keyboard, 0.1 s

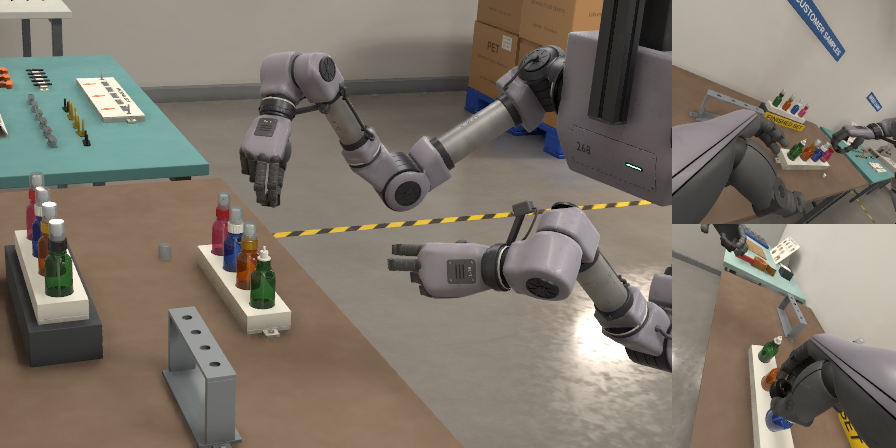R -78 611 1776, 2 100 1, -26 1 -97, 21, tips 15 30 124, 22 66 125, 5 66 125, -12 43 56, -28 40 51. L 160 582 1460, -25 34 91, 96 0 27, 63, tips 15 -8 124, 24 -85 125, 5 -85 125, -11 -41 66, -27 -38 59. Base. Camera 787, 2 35 94, 100 -5 0

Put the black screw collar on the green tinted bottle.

R> a6 r3 s16 q4 x14 L> a20 f9 w10
